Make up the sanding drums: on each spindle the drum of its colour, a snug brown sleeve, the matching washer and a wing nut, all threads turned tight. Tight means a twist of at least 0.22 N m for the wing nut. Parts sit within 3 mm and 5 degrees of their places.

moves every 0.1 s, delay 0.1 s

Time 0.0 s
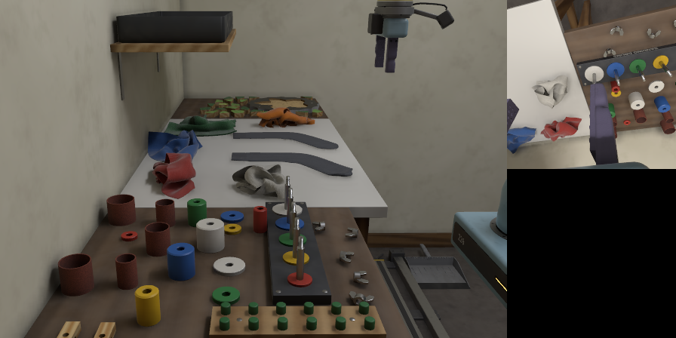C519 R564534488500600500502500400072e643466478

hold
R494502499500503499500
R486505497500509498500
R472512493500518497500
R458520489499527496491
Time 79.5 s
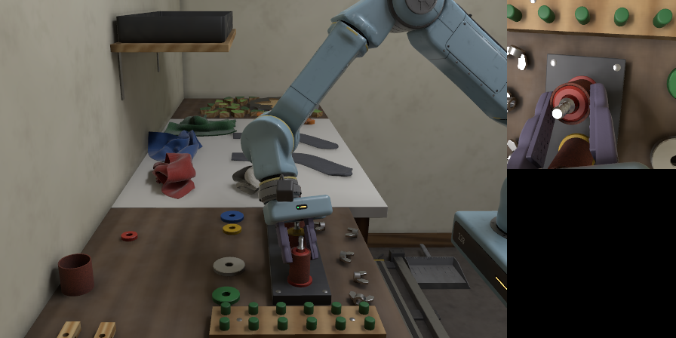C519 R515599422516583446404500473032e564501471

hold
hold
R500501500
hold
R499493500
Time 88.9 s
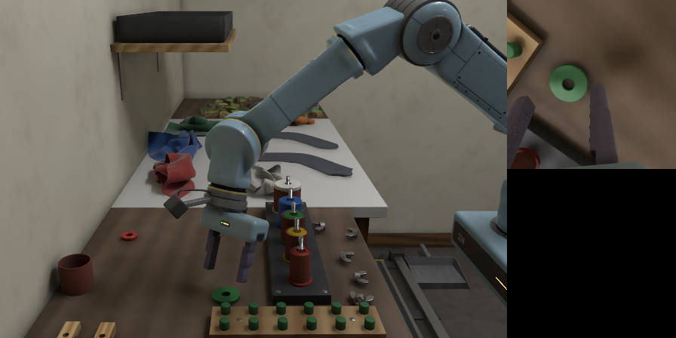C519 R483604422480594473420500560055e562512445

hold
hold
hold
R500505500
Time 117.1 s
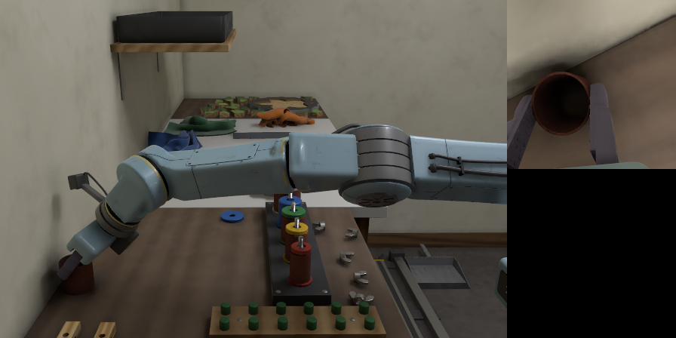C519 R429604432436575516525500597049e542555413

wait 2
R502494501500497500500
R506488503500494500500
R514481507500489500500
R520479509500484499500
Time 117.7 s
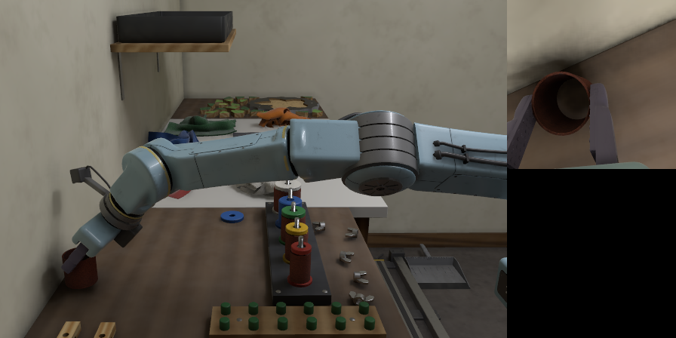C519 R432600434435575511516500599049e543546412

R525480511500481499500
R527484512500479500500
R530485513500476500500
R533483515499474499500
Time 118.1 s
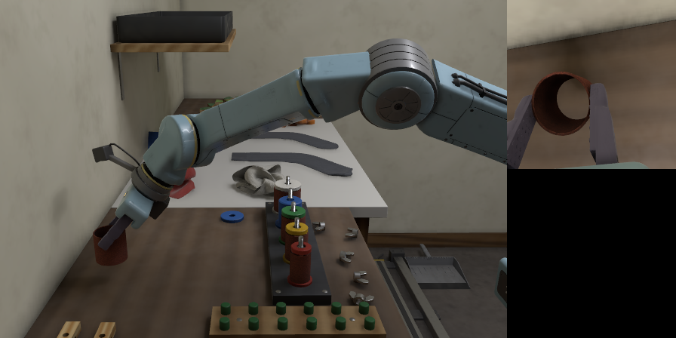C519 R443592439435575491485499599049e550523424

R537483517499470499500
R542482520500466500500
R548481523500463500500
R554480526499460499500
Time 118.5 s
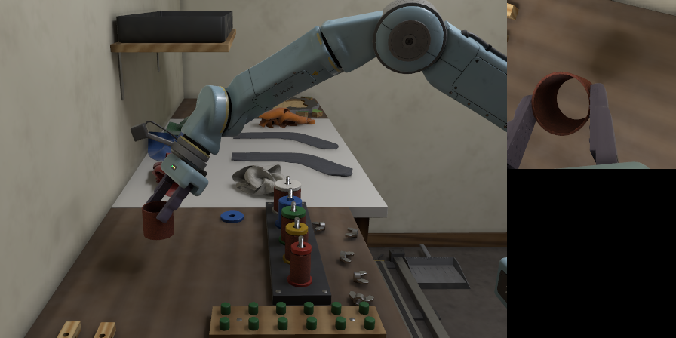C519 R458585446444575465446499584049e557513440

R556481528499458499500
R557483529500457499500
R558486530500457499500
R558489531500458498500
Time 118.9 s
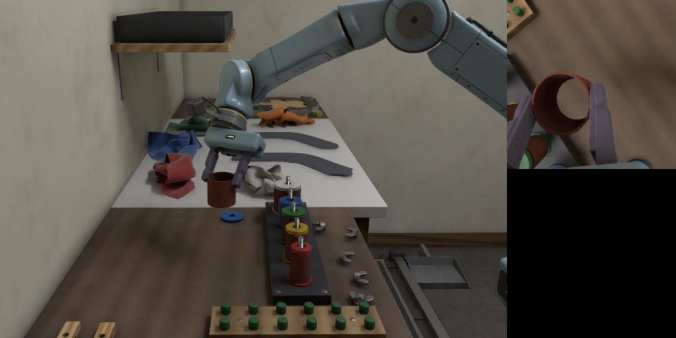C519 R486576459480575437404499528049e567509462

R557494532500459498500
R554501531500461499500
R545507526500467499500
R531510518500477498500
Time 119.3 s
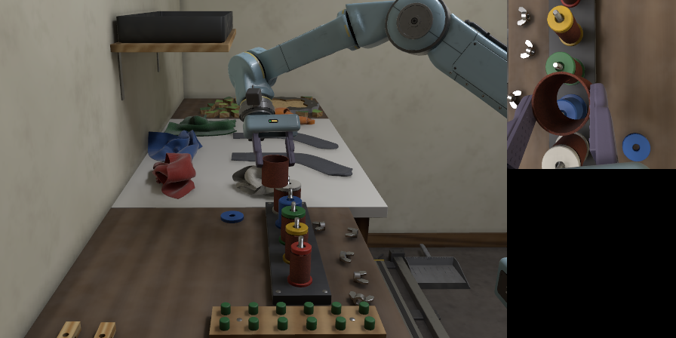C519 R508575471517576437404498472049e571511472

R518510511500487498500
R508507507
hold
R500500501501500500500
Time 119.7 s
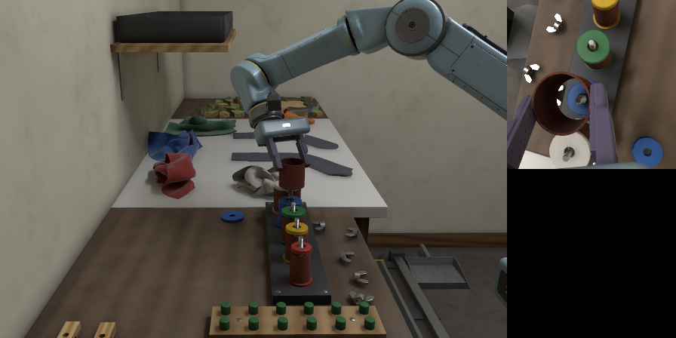C519 R513578474525575439408500461049e571513473

hold
R500500500
R499501500
R499503500
R499507501
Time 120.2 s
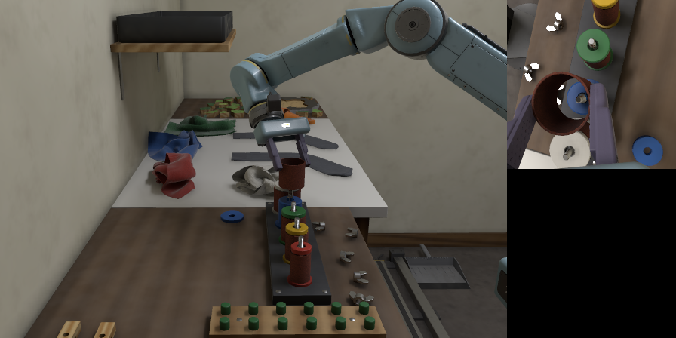C519 R513578474525576440408500461049e571513473

R499513501
R499517501
R500517501
R500514501
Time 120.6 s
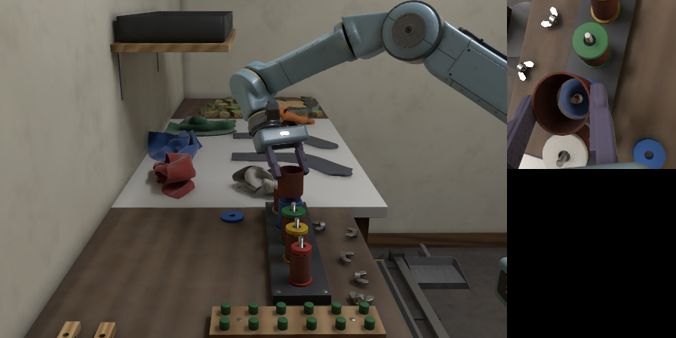C519 R512584474525576440408500461049e569516474

R500512500
R500511500
R500516500
R500520500
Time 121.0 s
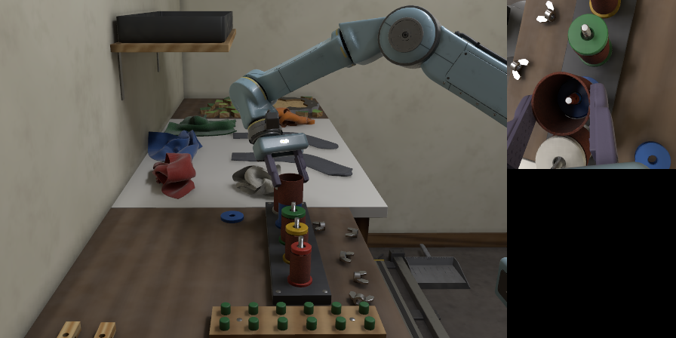C519 R512587474526575440408500461050e568518475

R500518499
R500515499e500506505
R500516500
R500515500
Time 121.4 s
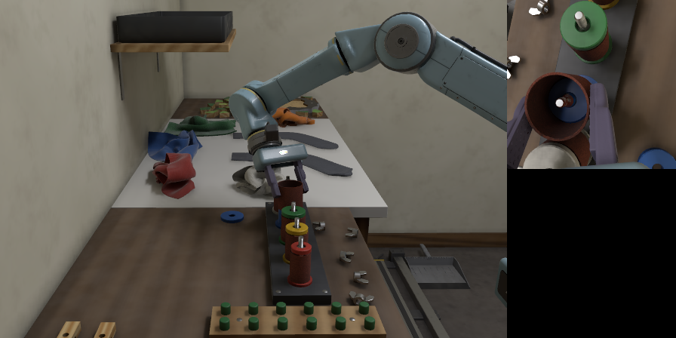C519 R512593474526576440408501461049e568521476

R500515500
R500512500
R500510500
R500508500
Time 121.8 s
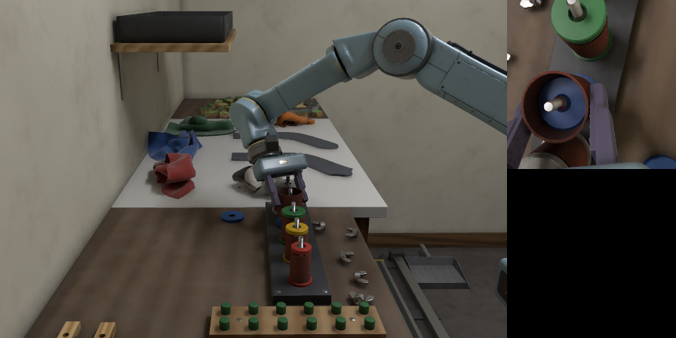C519 R513598474526576440408501461049e567522477

hold
hold
hold
hold
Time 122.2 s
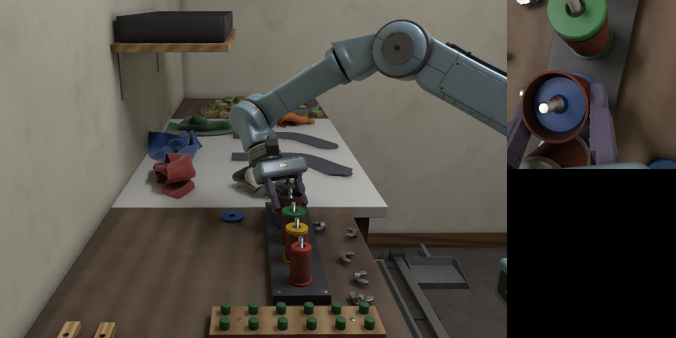C519 R513599474526576440408500461049e567523477

R500503500
R500504500
R500505500
R500507500
R500508500
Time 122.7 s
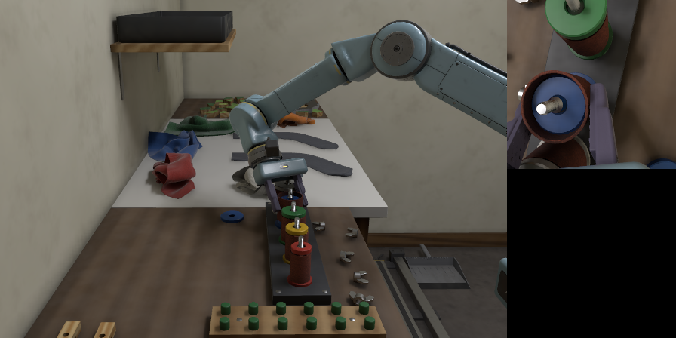C519 R513600474526576440408500461049e567523477

R500509500
R500509500
R500510500
R500511500
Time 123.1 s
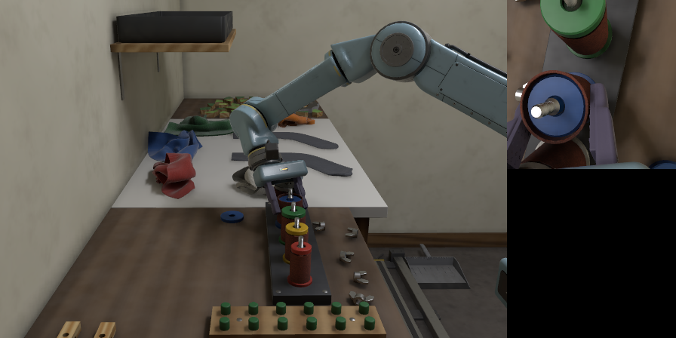C519 R513601474525576441408501462049e566523477

R500511500
hold
hold
hold
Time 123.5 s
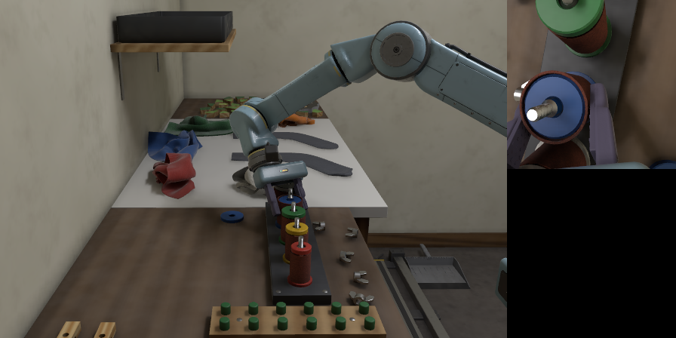C519 R512602474525578442407502462049e566523476

R500510500
R501512499
R501513499495498501500
R501513499
R501513499
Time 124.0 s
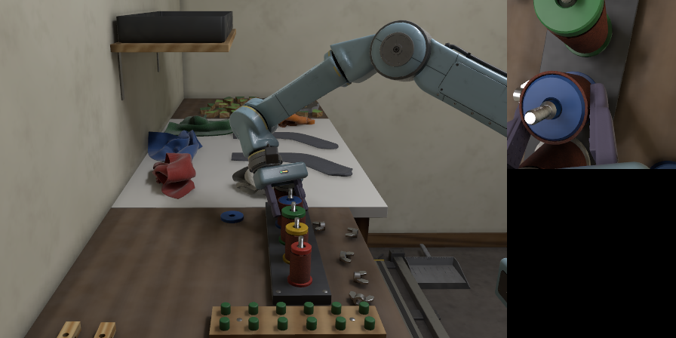C519 R513602474525578443407503462049e566523476

hold
hold
R501513499494498501510
R501513499494498501509
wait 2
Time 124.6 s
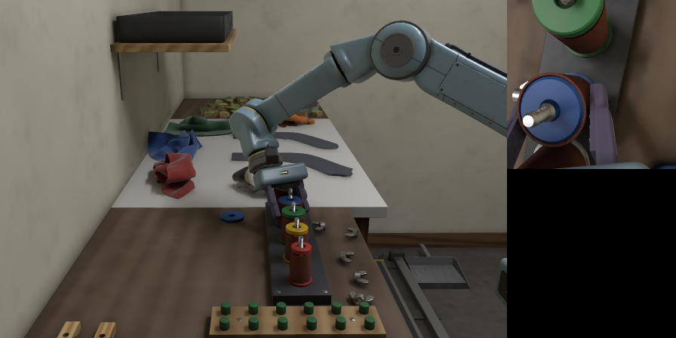C519 R513603474525578443407503462058e566523475

R501510500
R500507499
R499499499
R499486499
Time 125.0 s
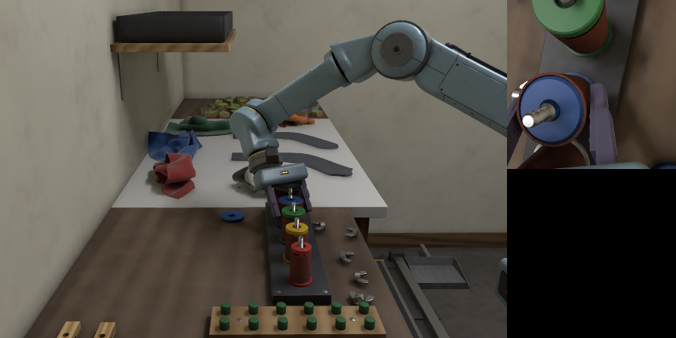C519 R513602474525578443407502462058e566523476

R497470501496500501500
R496458503499505501500
R489460508502513501500
R481469515505523502500
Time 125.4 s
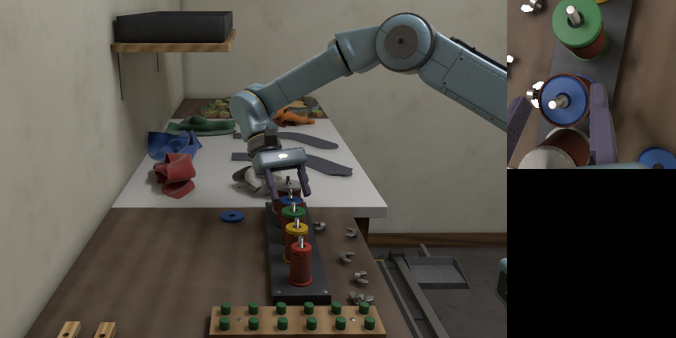C519 R511591474523577440406500465058e568518475

R473485521508531501503
R469503526510537500500
R467519529511541499500
R467528532512543498500
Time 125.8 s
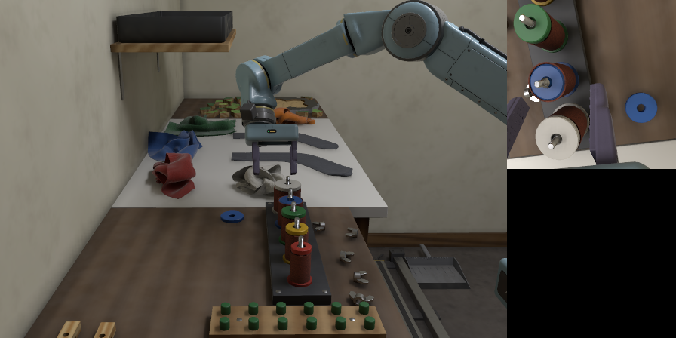C519 R499585485493585447401501516061e569515472

R469534531511541496500
R472537528509538495500
R477534523507531495500
R484526516505522496500
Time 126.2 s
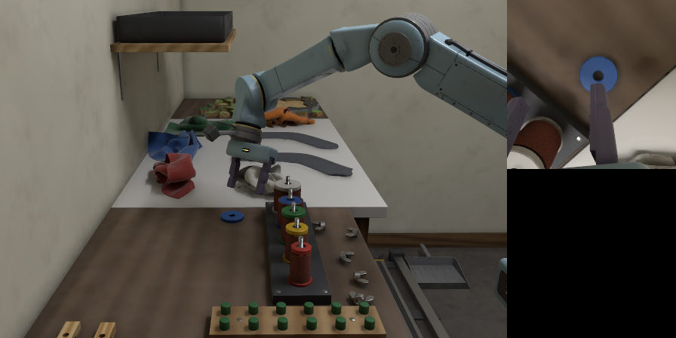C519 R487597496475592469423501564061e563521469

R492516509503512498500
R497507503
R500502501501501500500
hold
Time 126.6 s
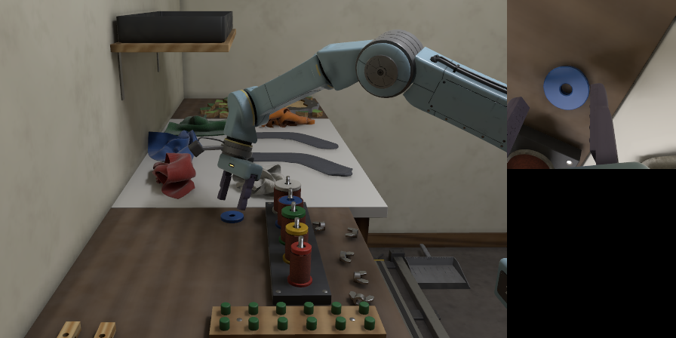C519 R483605500473594478438500579061e559527468

hold
R500505499
R500510499
R500515498
